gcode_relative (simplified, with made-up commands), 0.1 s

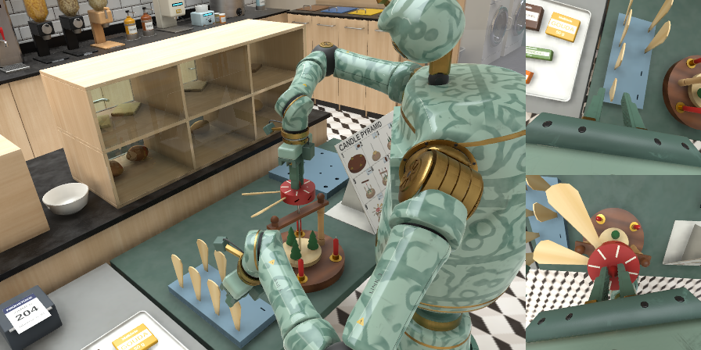R 362 -99 267, 0 0 -100, -21 -98 0, 17. L 439 204 139, 44 -25 -87, -49 -87 0, 30. Base. Camera 129 901 853, 27 -84 -48, -96 -27 -7

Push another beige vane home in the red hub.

T1 G91 G1 X0.0 Y0.0 Z0.0 A0.0 B0.0 C0.0 S0.0
T2 G91 G1 X2.9 Y-1.9 Z-12.0
